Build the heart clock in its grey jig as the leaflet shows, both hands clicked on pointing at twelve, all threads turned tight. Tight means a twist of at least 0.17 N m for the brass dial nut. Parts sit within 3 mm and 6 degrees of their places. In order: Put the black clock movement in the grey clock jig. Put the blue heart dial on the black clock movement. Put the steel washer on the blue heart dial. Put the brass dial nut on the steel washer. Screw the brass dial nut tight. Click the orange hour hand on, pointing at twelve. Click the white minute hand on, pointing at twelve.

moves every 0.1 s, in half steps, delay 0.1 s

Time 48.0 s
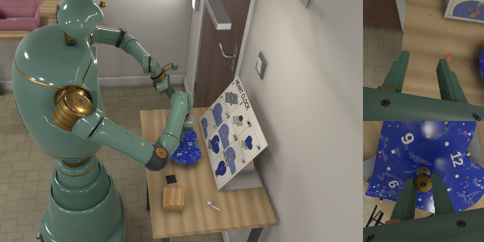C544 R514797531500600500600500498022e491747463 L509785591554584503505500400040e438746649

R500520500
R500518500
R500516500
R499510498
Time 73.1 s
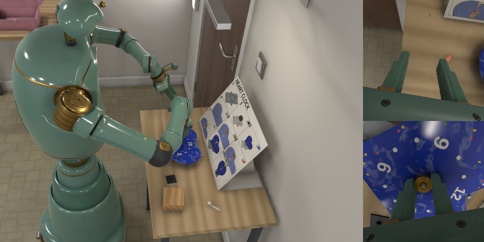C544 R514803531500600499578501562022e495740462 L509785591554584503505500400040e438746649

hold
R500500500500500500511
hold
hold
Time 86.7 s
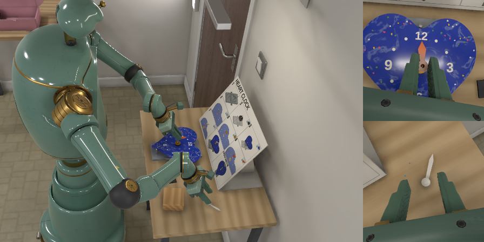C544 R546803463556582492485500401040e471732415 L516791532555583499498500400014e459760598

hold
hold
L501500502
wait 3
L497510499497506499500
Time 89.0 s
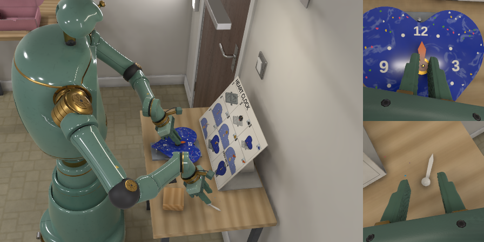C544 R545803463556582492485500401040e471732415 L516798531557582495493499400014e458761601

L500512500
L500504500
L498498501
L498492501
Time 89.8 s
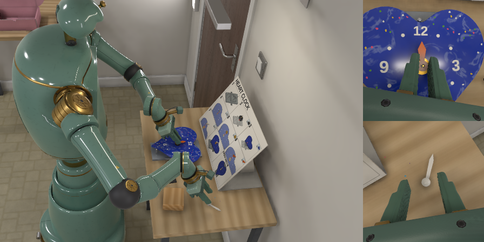C544 R546803463556582492485500401040e471732415 L516797531555583495493499400014e459761601

hold
R503510501500498500490 L498502501
R507522500500498500483 L498506501
R509530499
R508534497499498498500 L500500500500500500513
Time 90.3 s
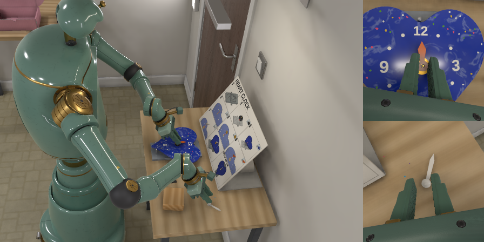C544 R547806463556582492486500401023e472734416 L516798531555583495493499400014e458761601

R506530499
R504522500 L498498501
R500512500 L488484507
L478470518500498500500e490510514
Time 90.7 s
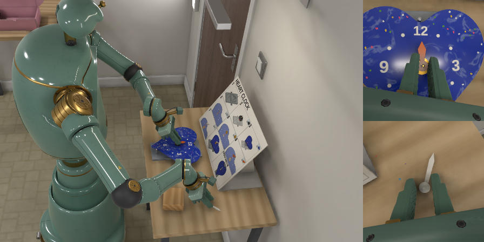C544 R548812463557582493487500401023e473737418 L515798532555583495493499400014e458761602

L478472549500496500500
L484482580501494502500
R501498502 L489492596501494502500
L493498599501494502500
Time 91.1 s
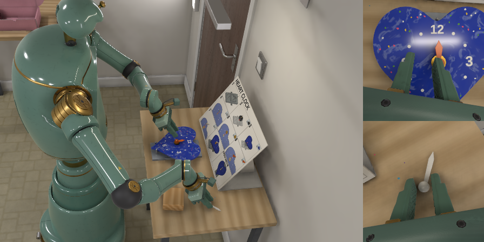C544 R548812463557582493487500401023e473737418 L512792544555583496496499400027e454761614

L493498599501494502500
L491500600501494502500
L492500601501492502500
L493500599503492501500
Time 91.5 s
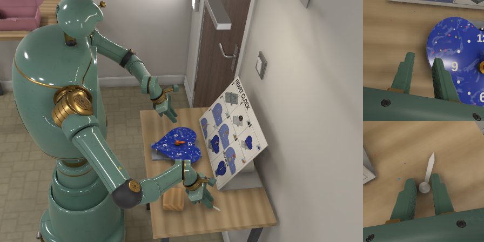C544 R548812463557582493487500401023e473737418 L510792566555584499500499400027e446757632

L492500594503494501500
L493502587500494500500
L496502569
L496500547501498502500
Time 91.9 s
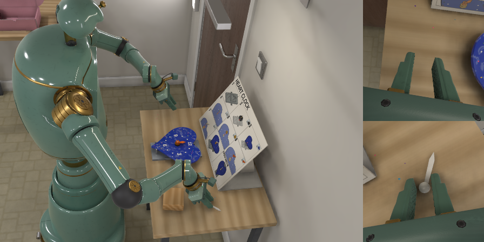C544 R548812463557582493487500401023e473737418 L509793587555583502505500400027e437752646

L498500523501498502500
hold
hold
hold
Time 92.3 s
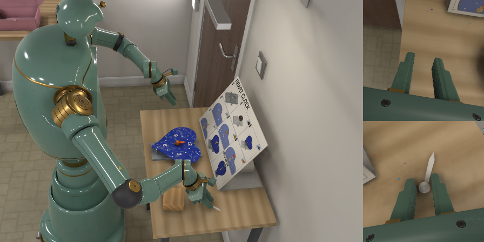C544 R548812463557582493487500401023e473737418 L509793591554584503506500400027e436750647

R498498501500500500478
hold
R500500500
hold
R496490505500498500500
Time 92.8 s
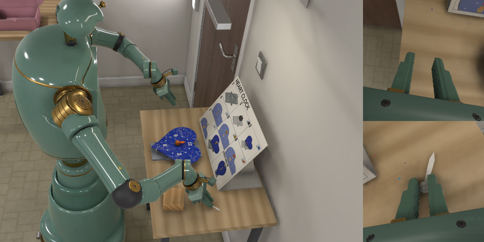C544 R548812463557582493487500401014e473737418 L509793591554584503506500400027e436750647

R489474516501496502500
R479462539499488503500
R467460565499480503500
R460462584499476503500
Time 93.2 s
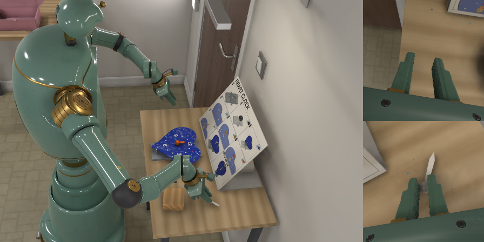C544 R545806469556583496494500400014e473735418 L509793591554584503506500400027e436750647

R457466590499472503500
R455466591501472502500
R455466591501472502500e524498523
R455468594500472500500
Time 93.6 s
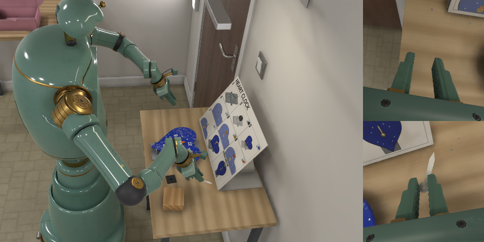C544 R536798489555583508515500401014e477735422 L509793591554584503506500400027e436750647

R455470594500472500500
R455476594500472500500
R455482594502472499500
R452488593502472499500
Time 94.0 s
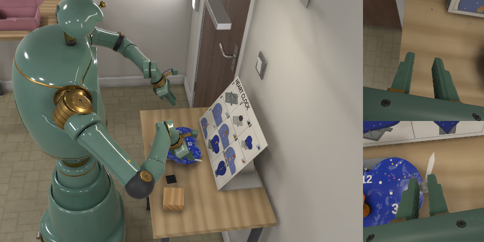C544 R526793511552583520536500407014e484738431 L509793591554584503506500400027e436750647

R454494590502472499500
R461500578501476497500
R470502558502484496500
R482502535502490499500
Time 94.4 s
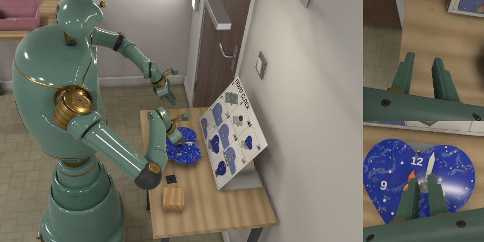C544 R517792529548582530553500415014e488742441 L509793591554584503506500400027e436750647

R492502514
hold
hold
hold
hold
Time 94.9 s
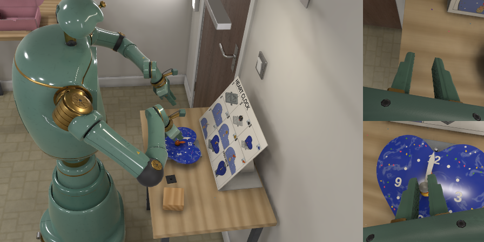C544 R515792532548582531555500417014e488742443 L509793591554584503506500400027e436750647

hold
hold
R499500498
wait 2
R496508500500498500500
R494518501499498498500
R497520502
R500516500
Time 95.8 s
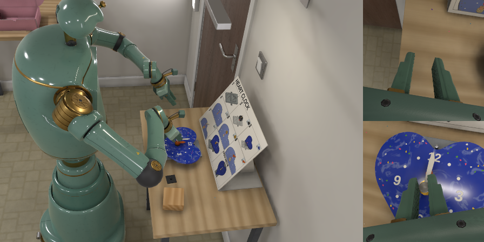C544 R515795532548582531556499417014e487744443 L509793591554584503506500400027e436750647

R500508500
hold
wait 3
R500506500
R500510500
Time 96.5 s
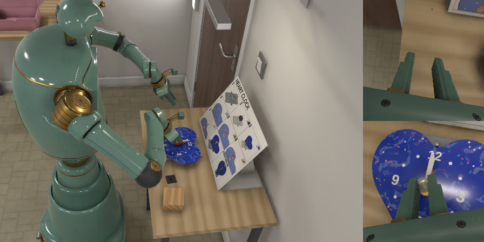C544 R515796532548582532556499417014e487744443 L509793591554584503506500400027e436750647

R499516498
R499520498
hold
hold
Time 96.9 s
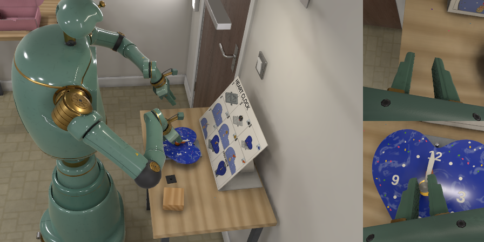C544 R515797532549581532556499417014e487744443 L509793591555584503506500400027e436750647

R499512498
R499504498
R497498499
R497492499
R497490499
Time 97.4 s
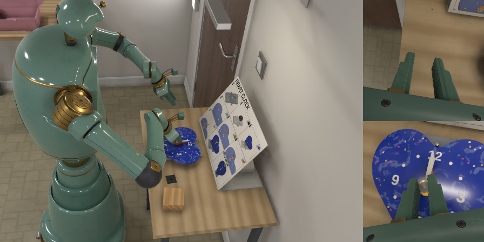C544 R515797532548582532556499417014e487744443 L509793591554584503506500400027e436751647

hold
hold
R500496500
hold
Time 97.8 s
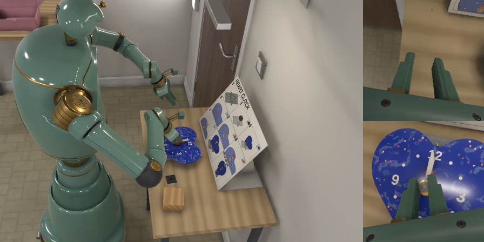C544 R515796532548582531556499417014e487744443 L509793591554584503506500400027e436750647

hold
R499500498
R499504498
R497504499
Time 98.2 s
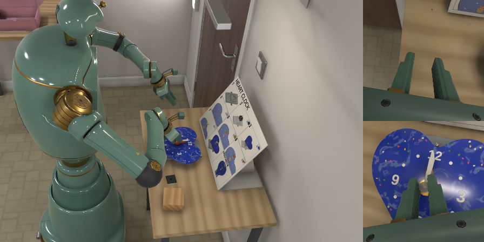C544 R515796532548582532556499417014e487744443 L509793591554584503506500400027e436750647

R497500499500500500512
hold
hold
hold
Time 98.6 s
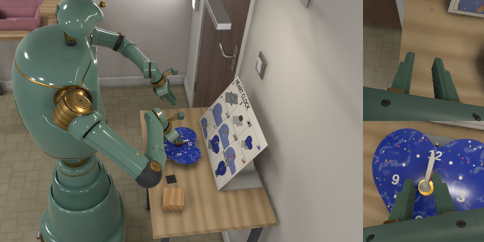C544 R515796532548582532556499417026e487744443 L509793591554584503506500400027e436750647

R499496498500500500504
R490480492
R483460484500500500516
R486440473
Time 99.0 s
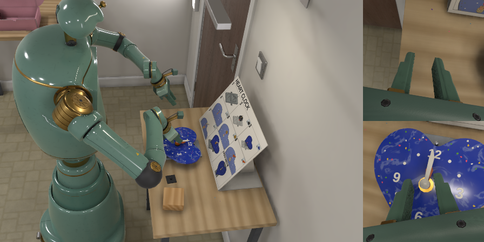C544 R513792531548582532556499417046e487742441 L509793591554584503506500400027e436750647

R489428467500500500504
R492438472
R495456480
R497476488
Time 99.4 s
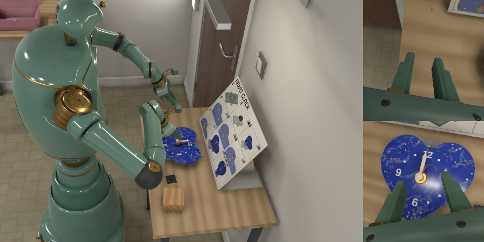C544 R511779525548582532556500417050e488735435 L509793591554584503506500400027e436750647

hold
hold
hold
hold
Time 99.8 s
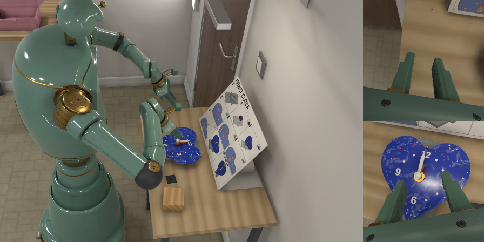C544 R511778524548582532556500417050e488734434 L509793591554584503506500400027e436750647

hold
hold
hold
hold
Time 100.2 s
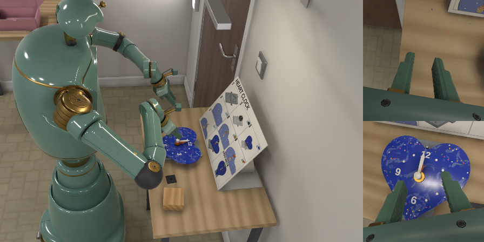C544 R511778524548582532556500417050e488734434 L509793591554584503506500400027e436750647

hold
hold
hold
hold
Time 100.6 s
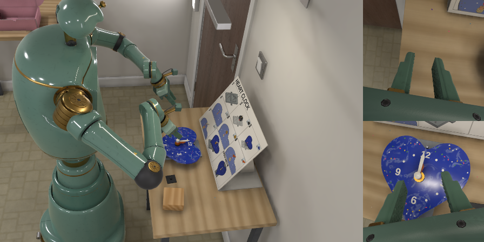C544 R511778524548582532556500417050e488734434 L509793591554584503506500400027e436750647

done
